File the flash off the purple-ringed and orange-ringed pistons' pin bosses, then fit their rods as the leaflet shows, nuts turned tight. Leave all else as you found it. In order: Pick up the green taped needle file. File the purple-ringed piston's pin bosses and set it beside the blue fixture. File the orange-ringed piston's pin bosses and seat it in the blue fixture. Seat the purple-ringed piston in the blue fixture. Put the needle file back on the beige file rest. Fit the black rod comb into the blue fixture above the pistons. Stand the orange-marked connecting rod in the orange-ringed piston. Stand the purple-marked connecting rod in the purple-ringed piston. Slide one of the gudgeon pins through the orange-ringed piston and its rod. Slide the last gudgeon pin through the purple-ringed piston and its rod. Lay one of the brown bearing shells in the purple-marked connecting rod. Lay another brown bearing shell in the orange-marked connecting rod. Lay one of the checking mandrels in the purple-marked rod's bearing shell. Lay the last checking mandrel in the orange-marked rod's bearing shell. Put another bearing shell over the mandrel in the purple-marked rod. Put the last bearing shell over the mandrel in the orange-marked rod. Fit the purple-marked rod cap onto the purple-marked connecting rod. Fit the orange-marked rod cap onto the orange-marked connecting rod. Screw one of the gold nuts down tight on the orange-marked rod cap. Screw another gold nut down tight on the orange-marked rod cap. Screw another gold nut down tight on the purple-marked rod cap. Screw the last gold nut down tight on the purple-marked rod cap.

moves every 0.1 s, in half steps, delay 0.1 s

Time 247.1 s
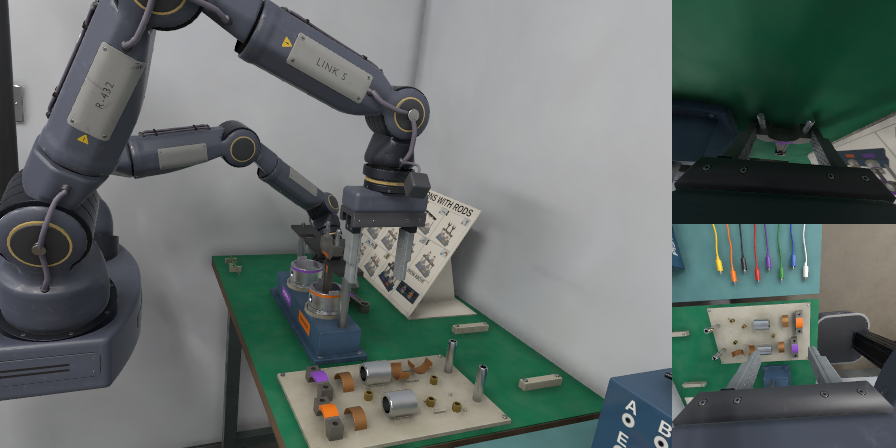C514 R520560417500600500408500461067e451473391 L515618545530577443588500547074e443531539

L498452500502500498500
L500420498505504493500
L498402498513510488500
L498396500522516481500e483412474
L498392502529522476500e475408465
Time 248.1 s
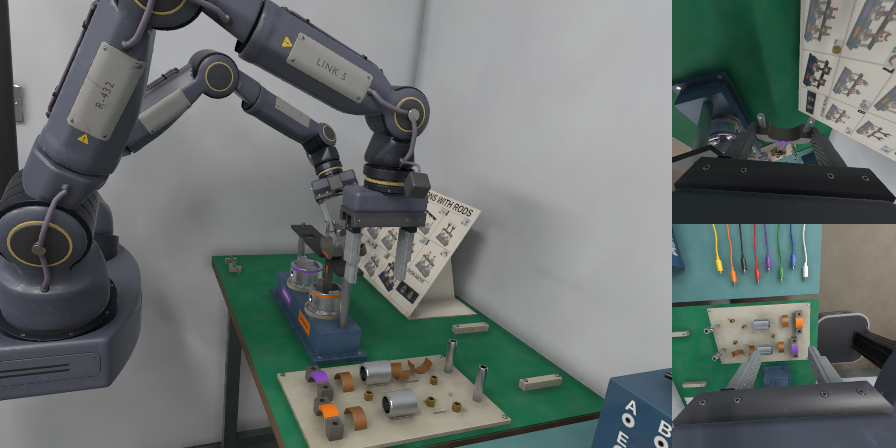C514 R520560416500600500408500461067e451472391 L515573545542584466591460513074e431494527

L498392500536524479500
L494392497537526477500
L484398488540528479500
L468414474544530480500
L450436452548532482500
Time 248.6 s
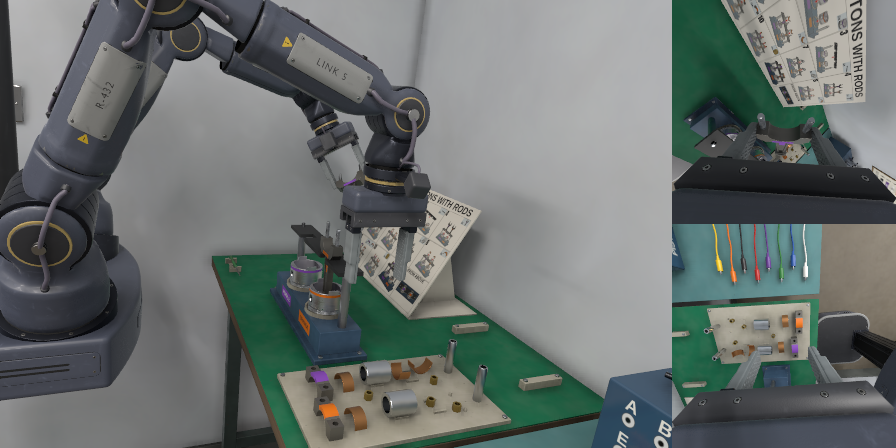C514 R520560416500600500408500461067e452472391 L513545544552584486580446473074e417477518

L434462438549530486500
L427480431545526488500e405456453
L427494431541524491500e414468456
L429498428539524491500e415476462
L429504430541524491500e421482462
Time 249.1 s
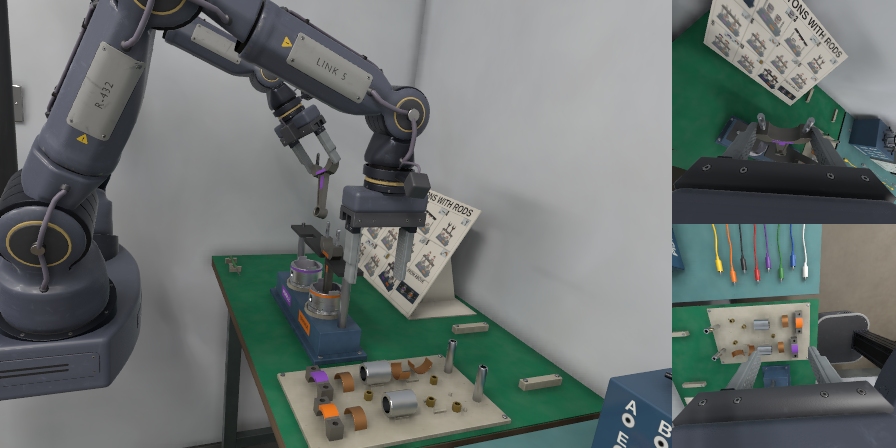C514 R520560416500600500408500461067e452473391 L495538526561579507561459432074e391463506

L433518436545524492500e438490441
L443540445547524492500e467498413
L461566461550524494500e509512382
L481576480542520497500
L502566498528512498500
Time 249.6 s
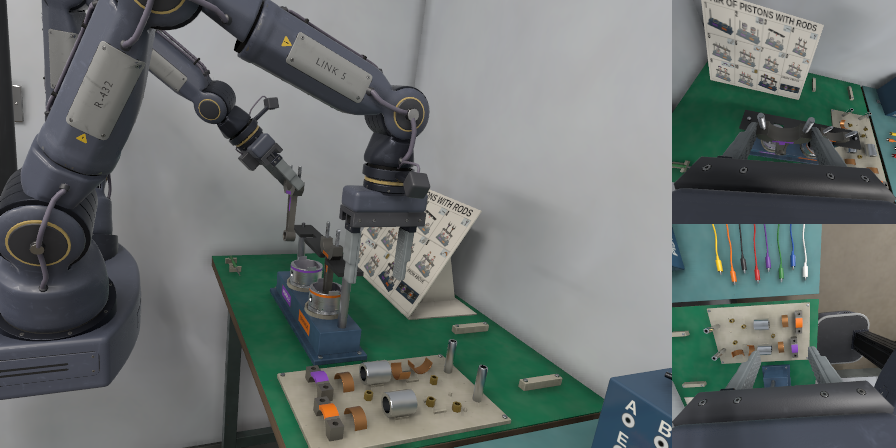C514 R520560416500600500408500461067e452472391 L481550512570567524540492409074e379462485

L509546505514506498500
L505520505
L498502502500500500500
hold
hold
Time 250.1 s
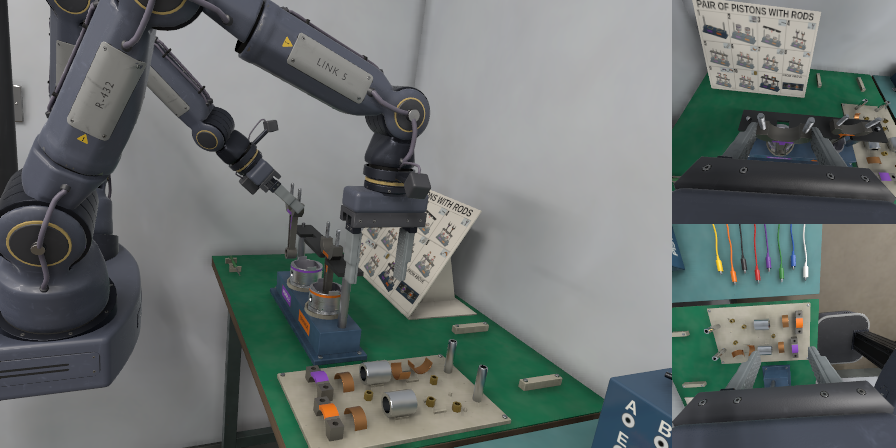C514 R520560416500600500408500461067e452472391 L483558513571564528536500407074e390467472

L517498508
L536500516502500498500
L541504519
L532508514
L519514510
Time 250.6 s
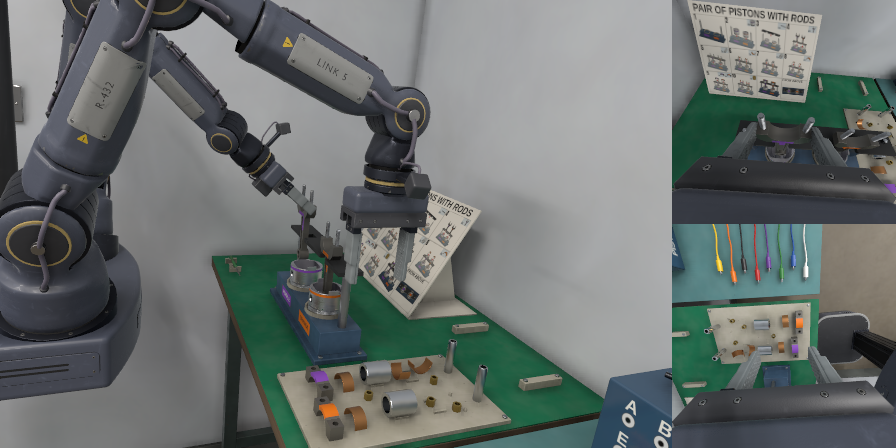C514 R520561416500600500408500461067e452472391 L491559516572564528536500407074e396468474

L504518503
L498512500
hold
hold
hold
L496498502500498500500
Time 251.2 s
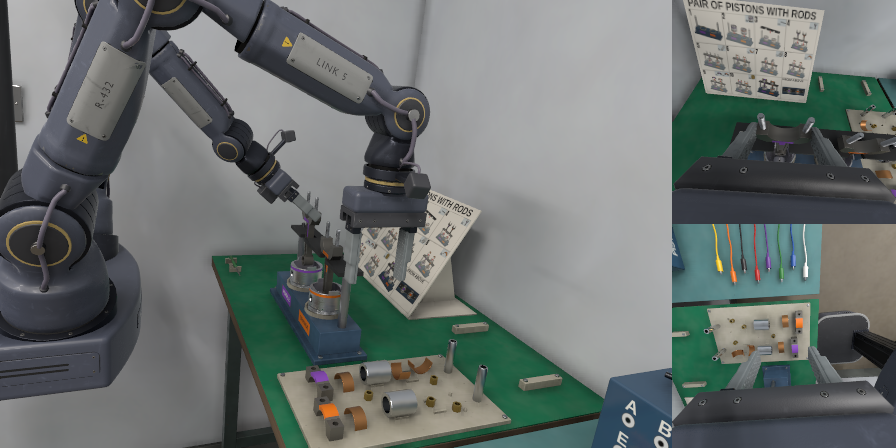C514 R520560416500600500408500461067e452472391 L492563516572564528536500407074e401470474

L496502502
L496506502
L496510500
L496508500500500500500
L498508500
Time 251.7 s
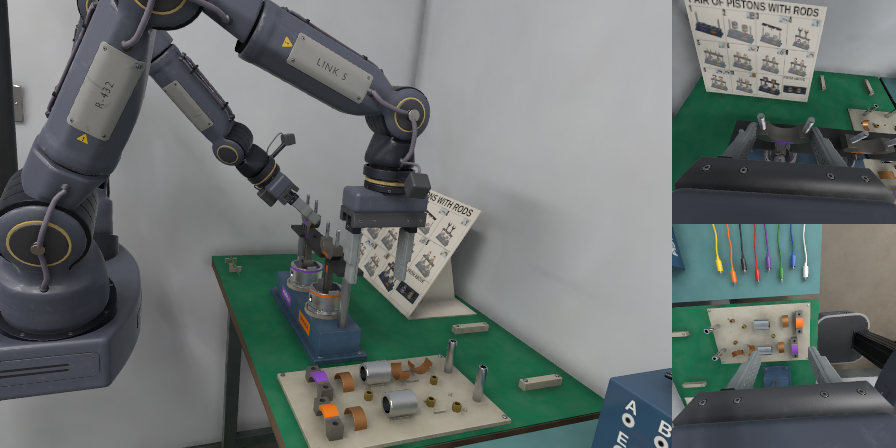C514 R520561416500600500408500461067e452472391 L492565517571564529537500407074e403471473

L498508500
L496508500
L496508500
L496508500
L496508500
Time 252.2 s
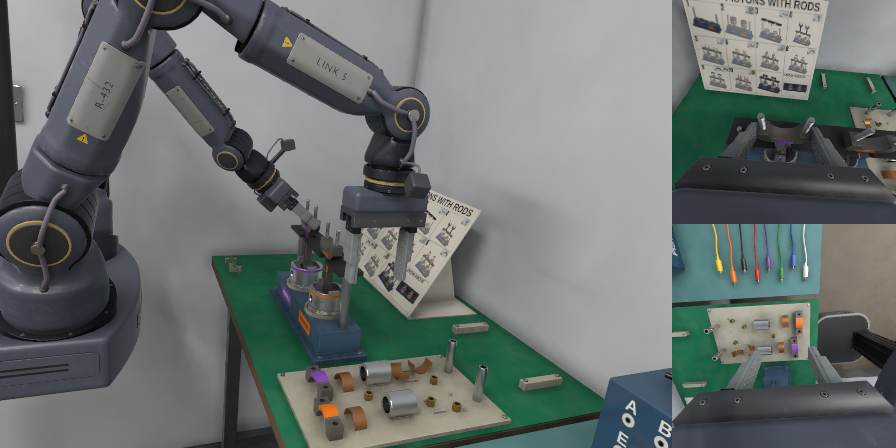C514 R520561416500600500408500461067e452472391 L492568517571564529537501407074e405472472

L496508500
L498508500
L498508500
L498504500
hold
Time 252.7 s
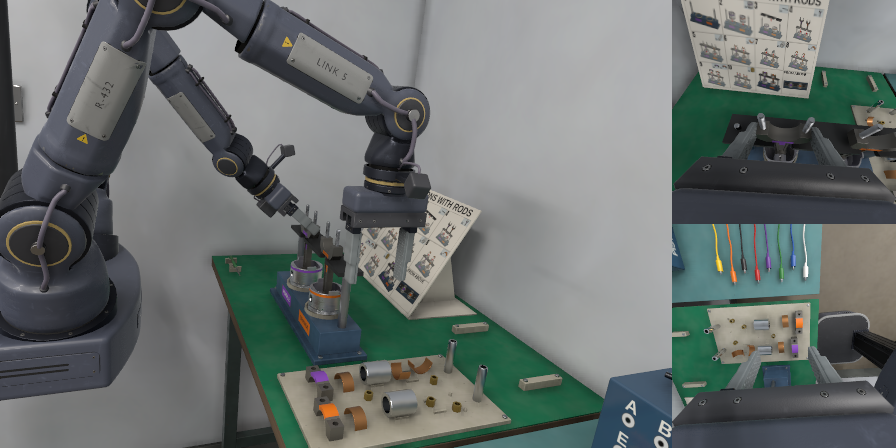C514 R520561416500600500408500461067e452472391 L492571517571564529537501407074e408474471

hold
hold
hold
L496498502
L494498503
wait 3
L496498502500498500518
hold
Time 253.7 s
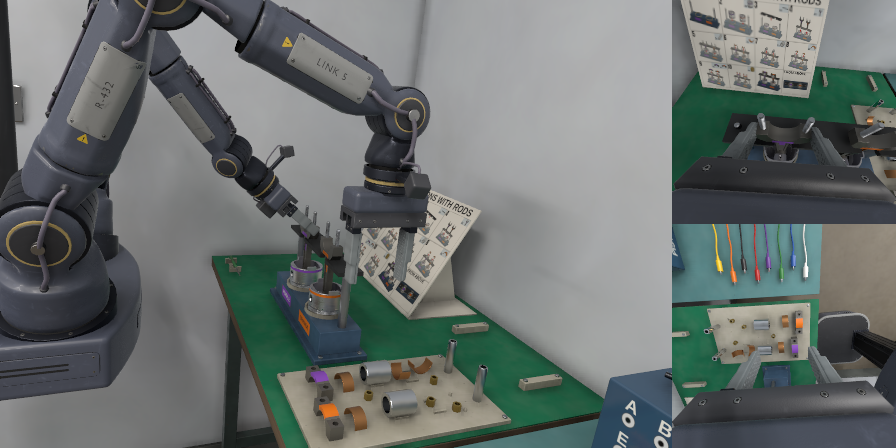C514 R520561416500600500408500461067e452472391 L492571517571564528537500407074e408474471

hold
hold
hold
hold
L487486496
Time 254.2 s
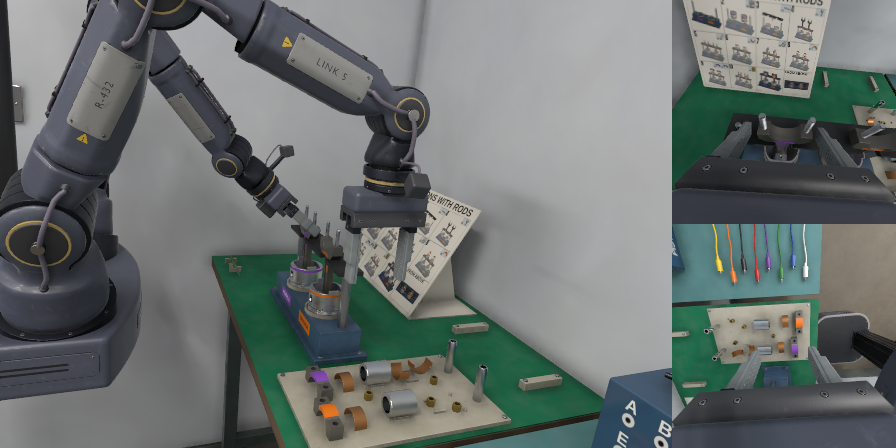C514 R520561416500600500408500461067e452472391 L492571517571564529538500407092e408474470

L468464490
L458448499500506502500
L457446528499512506500
L468458552499516510500
L483476561499516510500
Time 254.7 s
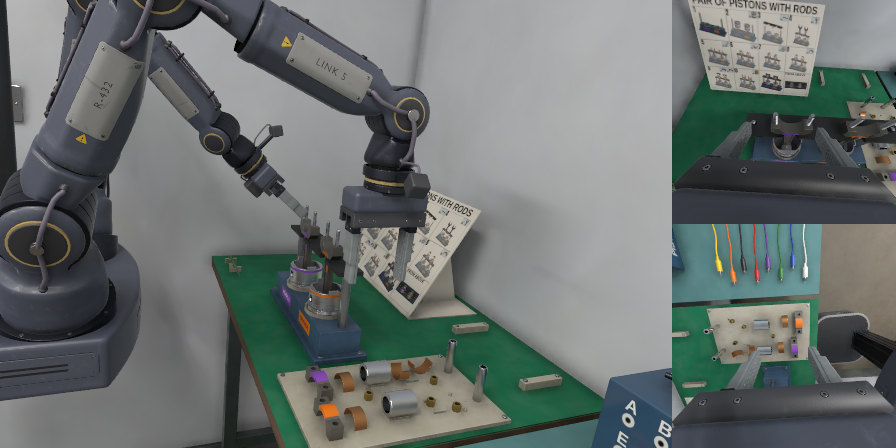C514 R520560416500600500408500461067e452472391 L484560519570567524532501405092e395466479

L493486559499516510500
L495486557499516510500
L491484554499514508500
L486484548501512506500
L483486544501512506500
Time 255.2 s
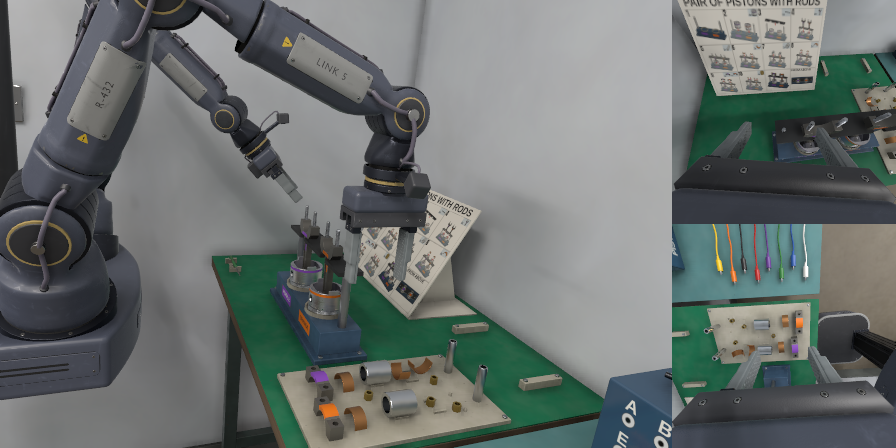C514 R520560417500600500408500461067e452472391 L482556535567573514518503402092e383463515

L483486542499514508500e472512550
L470484548497518510500e464510537
L450478551497524510500e453508526
L432474549499528510500
L416472541499530510500
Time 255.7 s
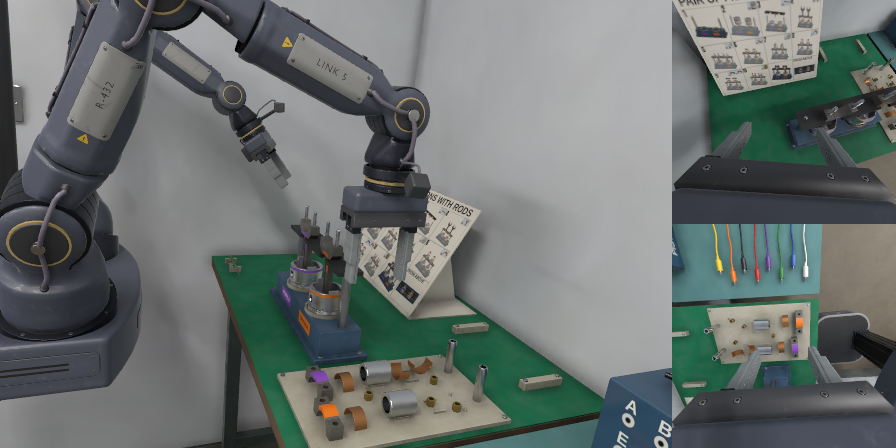C514 R520560417500600500408500461067e452473391 L473552548562578502500503400092e372466528

L411474531497528508500
L426480521497522506500
L449486514499516504500
L475494507
hold
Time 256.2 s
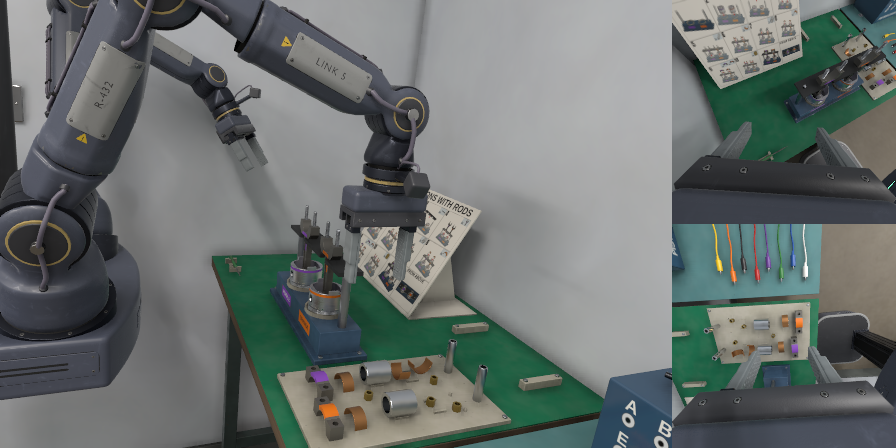C514 R520560417500600500408500461067e452473391 L455546554557582489480500402092e360466525

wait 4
L498500498
hold
hold
R516514518510510499463 L498500500
R539530537520518498500
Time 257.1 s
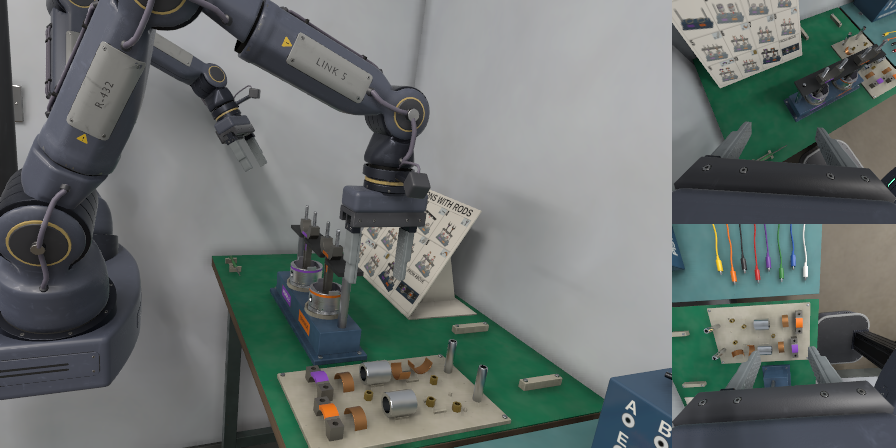C514 R521561417500600501408501462067e452473391 L455546554556582489480500402092e360466524

R555542554528524495500
R562548561533530494500
R567548564536532496500 L498498498
R569548566536532496500
R569548566536532497500
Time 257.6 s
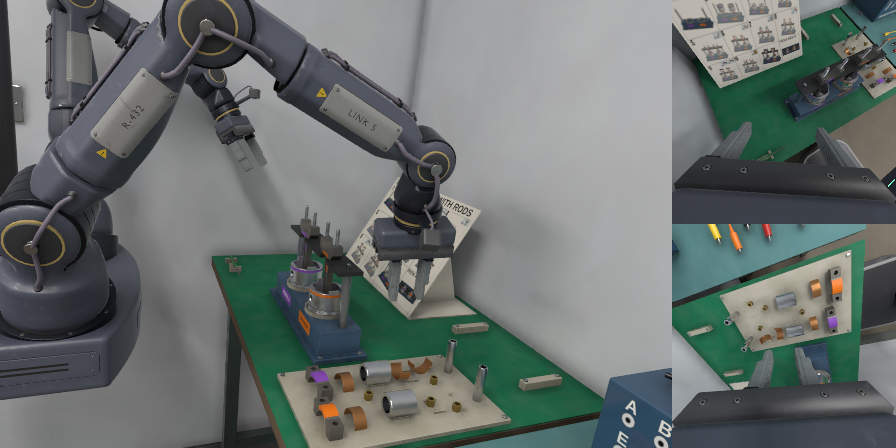C514 R537573433507596528401510488030e464481394 L455547555556582489480500402092e360466524

R569548564536530499500
R569548564538530501500
R566546562538528501500
R566546562539528503500
R564546560537528503500
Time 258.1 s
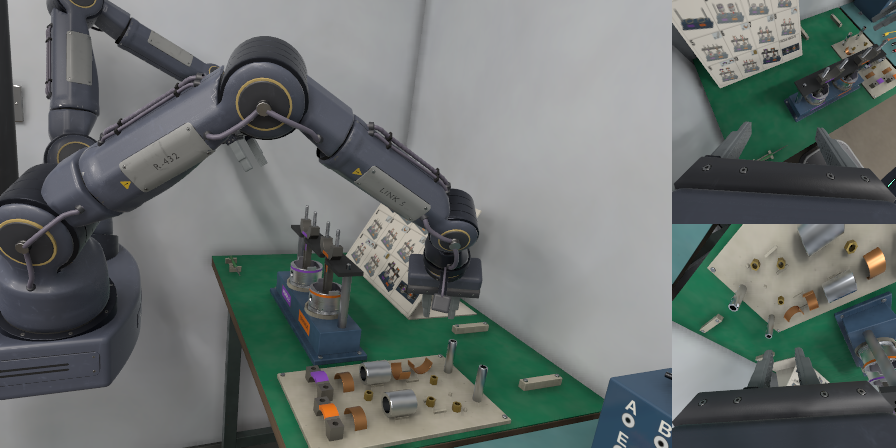C514 R555587451516582555402507518030e480498394 L455547554556582489480500402092e360466524

R550546544529520502500
R530540527518512502500
R513524510510508501500
hold
R498498500500500498500
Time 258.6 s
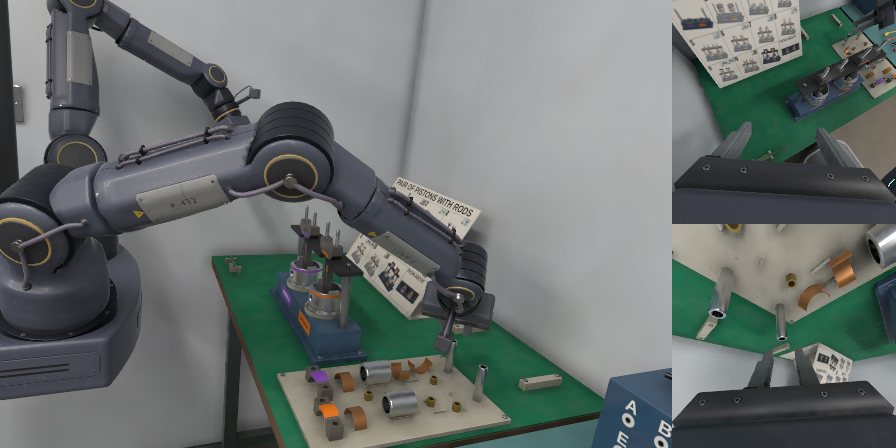C514 R565597459522571567405499532030e489515394 L455547554556582489480500402092e360466524

R498498500
R498502500
R500516500
R500530498500498498500
R500532498
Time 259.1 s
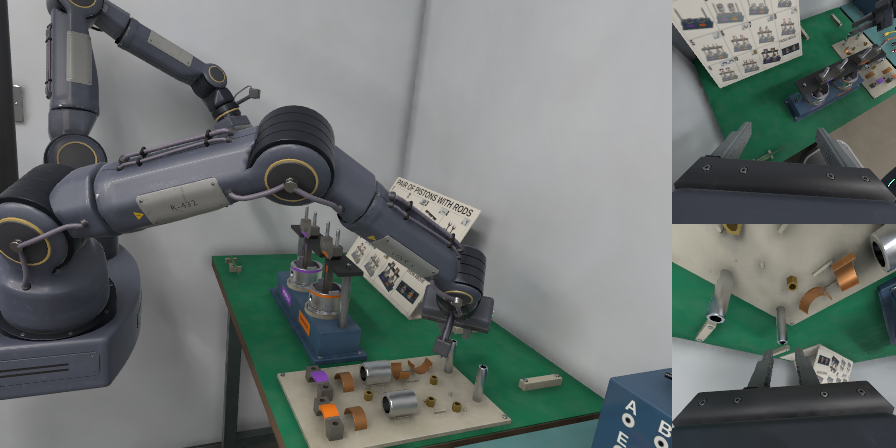C514 R565599459523571567405500532030e489516394 L455547554556582489480500402092e360466524

R498528498
R496522500
R498516500
R498508500
hold
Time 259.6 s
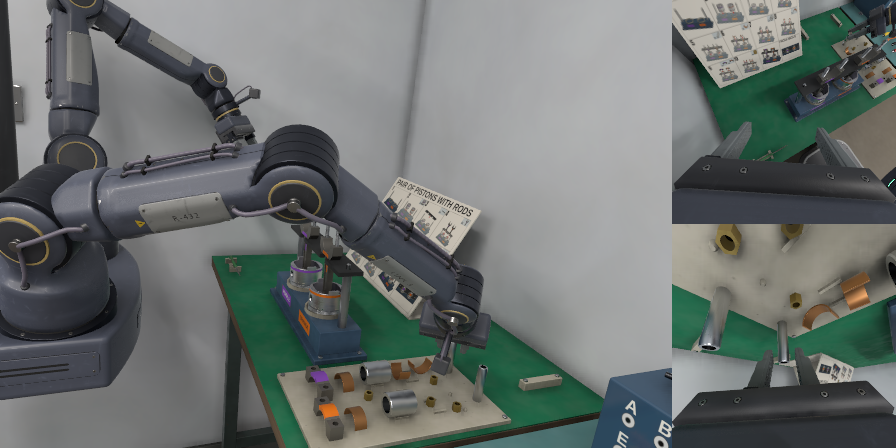C514 R565606459523571567405501531030e491521394 L455547554556582489480500402092e360466524

R498498498
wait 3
R500498500500500500469
hold
hold
R498498498
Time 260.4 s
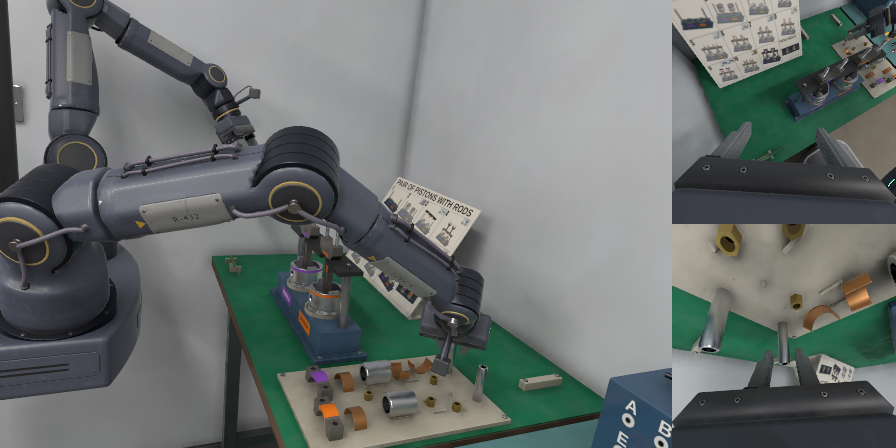C514 R565606459523571567405501531030e491522394 L455547554556582489480500402092e360466524

hold
hold
hold
hold
R496480500502502500500
R496448500502504502500
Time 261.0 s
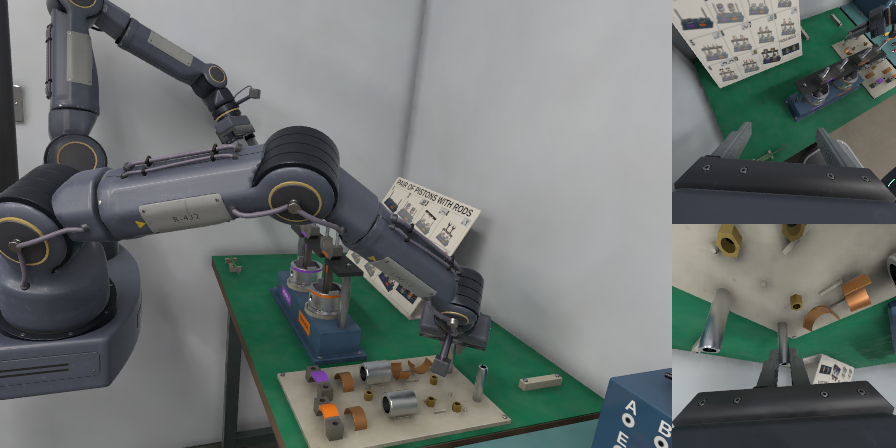C514 R565606459523571567405501531015e491522394 L455547554556582489480500402092e360466524

R488420501503516512500
R476404505507532523500
R467402506510546531500
R462400505511552537500e447402527
R462404505513554537500e441410532
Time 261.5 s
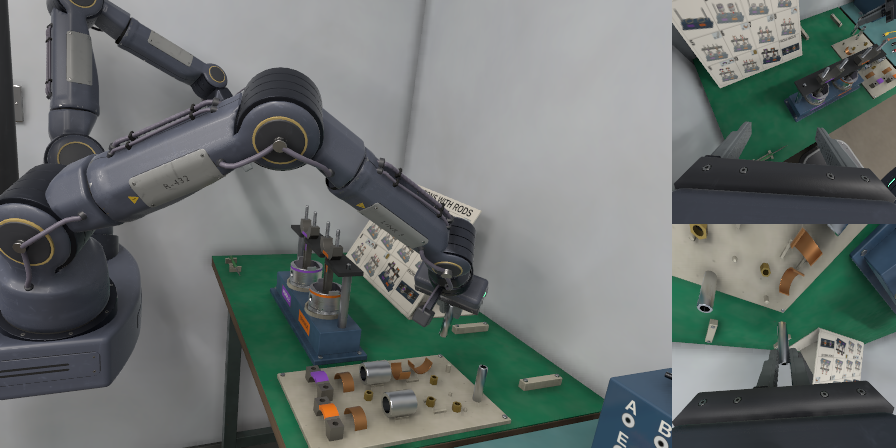C514 R561586460527571565416485552015e483503394 L455547554556582489480500402092e360466524

R463402507515554536500
R463404507515554536500
R465402506517556536500
R463404507516556534500
R458408505518556532500
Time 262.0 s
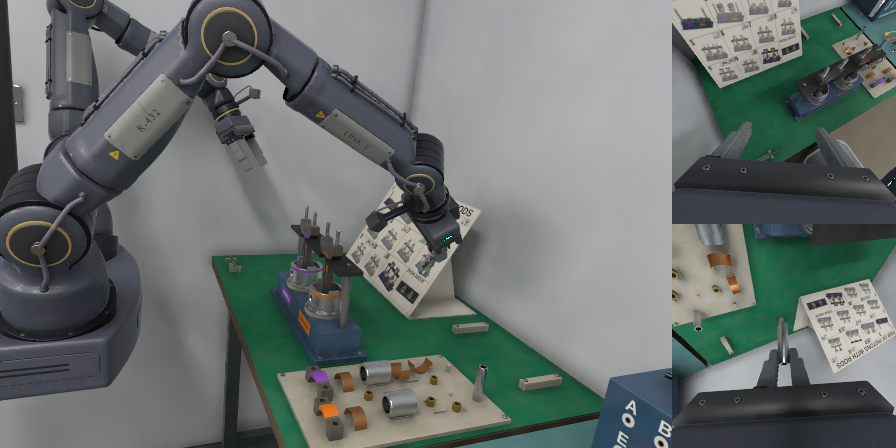C514 R551560462534574558462454580015e466481401 L455547555556582489480500402092e360466524

R452420506518556532500
R443432509520558532500
R431452513522556530500
R419474514522556530500
R407488518524558529500
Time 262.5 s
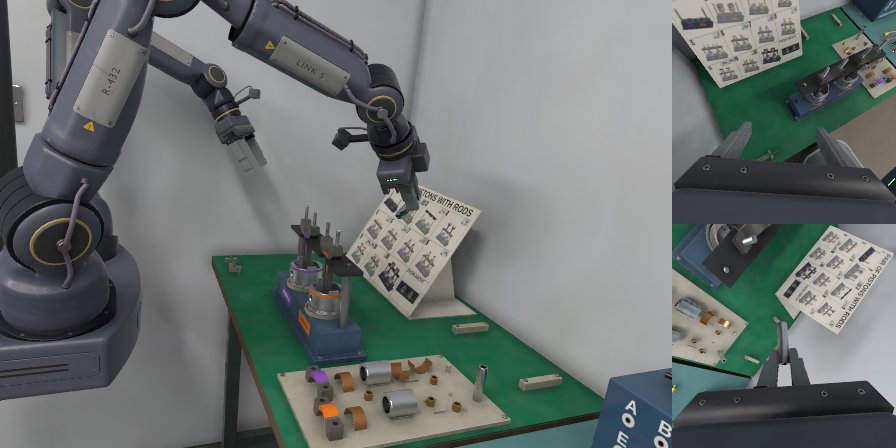C514 R537540464542575551522437574015e445468404 L455547555556582489480500402092e360466524

R404494518524556527500
R407498518523552523500
R415500517523550521500
R417504516523548521500
R421518516525550521500
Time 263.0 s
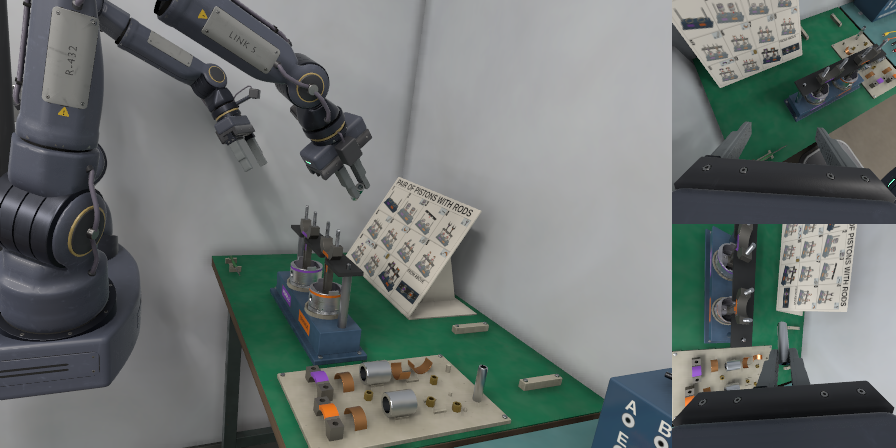C514 R513539468548575545567435537015e425462402 L455547555556582489480500402092e360466525

R425536515529554521500
R437554512531556520500
R449570508533556520500
R456586505533558520500
R462592505533556518500
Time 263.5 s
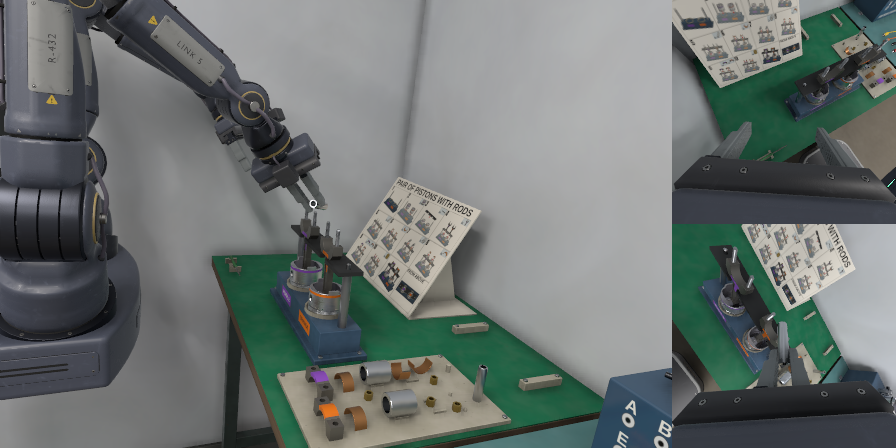C514 R494551472555574539583448481015e410461414 L455547555556582489480500402092e361466525

R462596503534556518500
R462592503534554516500
R462594503536554516500
R462594503538554513500e582530560
R468590504536550512500e602540558
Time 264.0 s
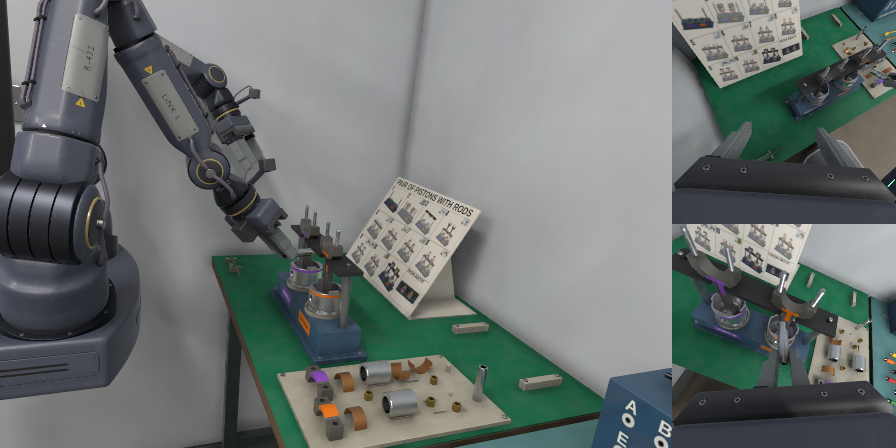C514 R484577474562572531564476427015e415467435 L455547555556582489480500402092e361466525

R476586505532544512500e608552557
R497574510521530509500e604556543
R518552512510512503500e591550521
R517528508e557530505
hold
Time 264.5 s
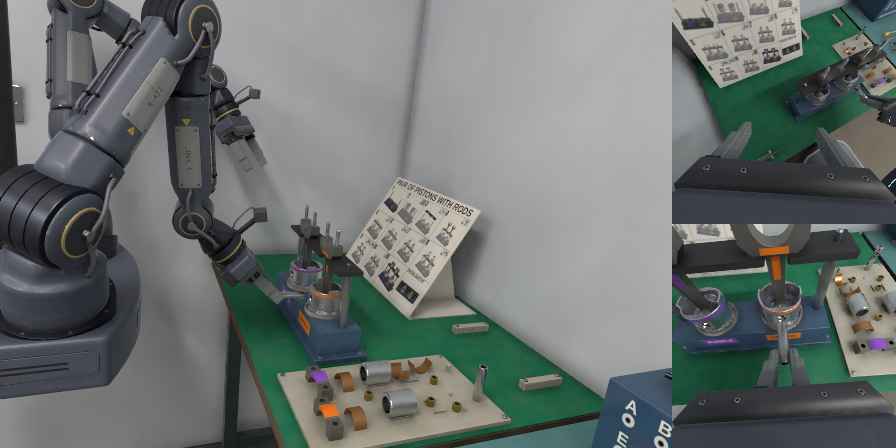C514 R482598476566571525536500407015e442479448 L455547555556582489480500402092e361466525

R500498500
R500498498500500500500
hold
R502498500
R506498503e511502495
